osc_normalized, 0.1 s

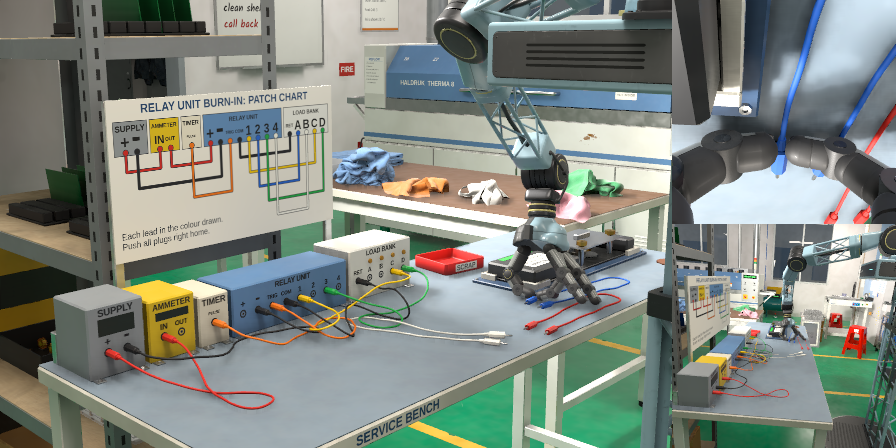R 573 -365 7, -19 28 -94, -96 -24 12, 5, tips 0 -17 158, 30 120 161, 0 11 160, -30 116 164. Base. Camera -629 1091 571, 78 -59 -21, -61 -79 -1

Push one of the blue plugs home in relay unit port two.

[0.000, 0.000, 0.000, 0.000, 0.000, 0.000, 1.00, 0.000, 0.012, -0.007, 0.000, -0.018, 0.016, 0.000, -0.008, -0.003, 0.000, -0.007, 0.010, 0.000, 0.000, 0.000]
